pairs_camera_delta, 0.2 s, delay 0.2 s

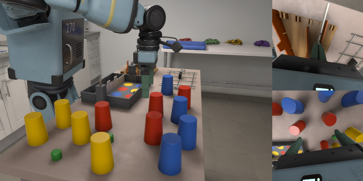R 39 -12 639, 1 93 37, -19 37 -91, 110. L 72 -204 1324, 1 93 37, 96 10 -26, 2. Base. Camera 386, -1 -93 -37

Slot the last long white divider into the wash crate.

R: position x=+0 y=+0 z=+0 rotation rx=+0.0 ry=-0.1 rz=+0.0 | L: position x=-8 y=-68 z=-54 rotation rx=+0.0 ry=+0.6 rz=+0.1 grip=-2 | base forward=+0 left=+0 turn_left=+0.0
